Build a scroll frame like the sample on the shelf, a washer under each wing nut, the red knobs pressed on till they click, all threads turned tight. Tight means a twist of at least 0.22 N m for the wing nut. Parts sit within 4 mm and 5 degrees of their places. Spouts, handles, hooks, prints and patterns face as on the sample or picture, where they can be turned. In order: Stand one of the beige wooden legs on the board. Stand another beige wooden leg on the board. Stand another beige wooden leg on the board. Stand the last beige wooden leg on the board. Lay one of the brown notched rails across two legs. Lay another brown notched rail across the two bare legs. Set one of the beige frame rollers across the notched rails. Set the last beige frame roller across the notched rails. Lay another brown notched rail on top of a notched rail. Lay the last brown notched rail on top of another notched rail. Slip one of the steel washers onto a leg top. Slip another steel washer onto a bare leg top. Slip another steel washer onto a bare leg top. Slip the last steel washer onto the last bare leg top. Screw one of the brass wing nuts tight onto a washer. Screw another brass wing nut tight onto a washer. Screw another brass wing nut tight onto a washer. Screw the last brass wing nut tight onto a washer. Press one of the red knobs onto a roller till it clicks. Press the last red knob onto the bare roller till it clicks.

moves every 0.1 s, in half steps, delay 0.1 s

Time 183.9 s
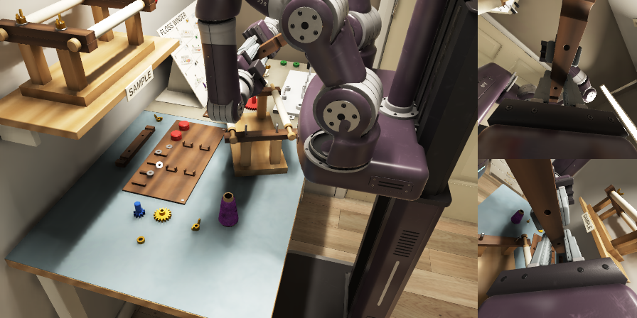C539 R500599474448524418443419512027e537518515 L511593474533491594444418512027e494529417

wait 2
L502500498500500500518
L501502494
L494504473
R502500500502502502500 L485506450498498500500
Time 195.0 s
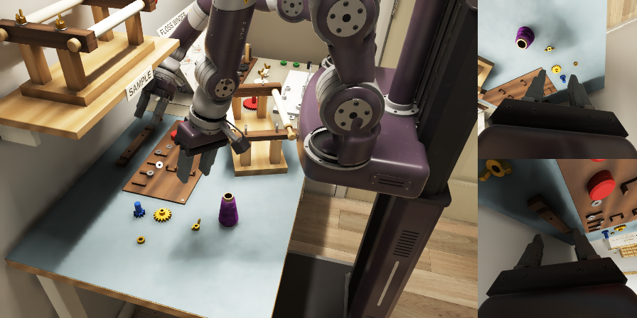C539 R426656492463572442584499445058e497565509 L474628399476597501425483436045e513506395

R487520478497490505500
R497506492499496504500
hold
hold
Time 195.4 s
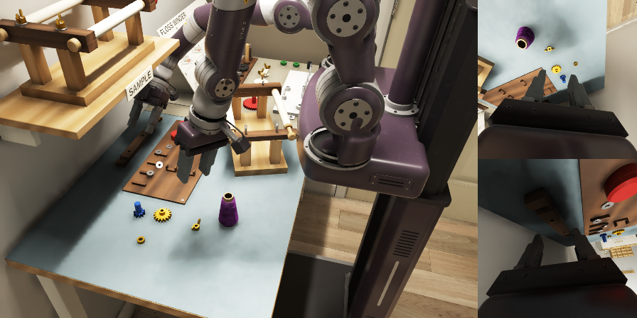C539 R423660488466571438588500452058e495577507 L475628398477597501425483436045e513506395

R497518492500502500500
R493538483
R493544481
R494534487
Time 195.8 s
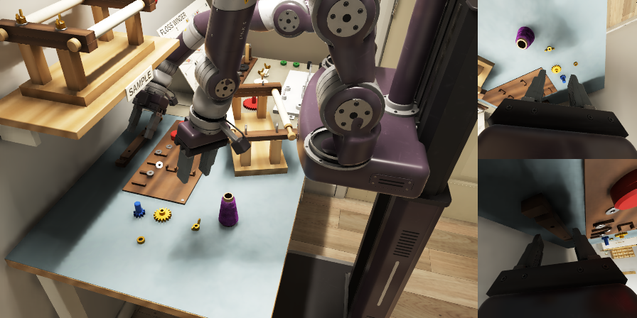C539 R422665486466571438587500451058e494581506 L474628398477597501425483436045e513507395

R497518494
hold
hold
R504498499500500500460
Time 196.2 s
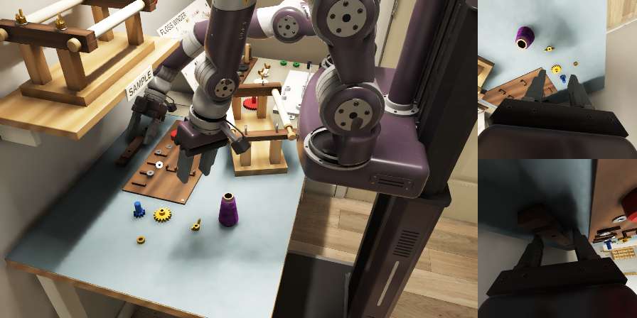C539 R421668485465571438587500451058e495587505 L474628398477597501425483436045e513506395

R502498500500500500460
R502498500500500500462
hold
hold
hold
